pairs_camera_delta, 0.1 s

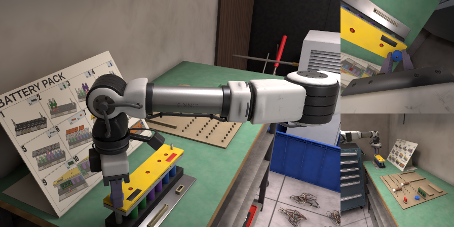R -109 169 680, 0 89 45, 23 44 -87, 25. Base. Camera 557, 0 -89 -45

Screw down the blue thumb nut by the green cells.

position x=+0 y=+0 z=+0 grip=+11 | base forward=+0 left=+0 turn_left=+0.0
